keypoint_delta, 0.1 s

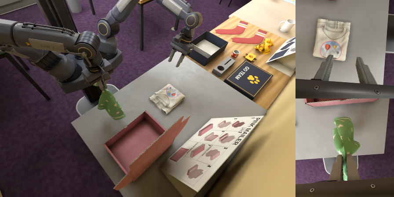R -190 560 430, 0 100 0, -73 0 -68, 8. L 156 606 641, -28 92 -26, -69 0 72, 45. Base. Camera 832, 1 83 55, 100 -2 0

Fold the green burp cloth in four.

R485520504496499498503499504 L477503485501498495494498501 B500500500
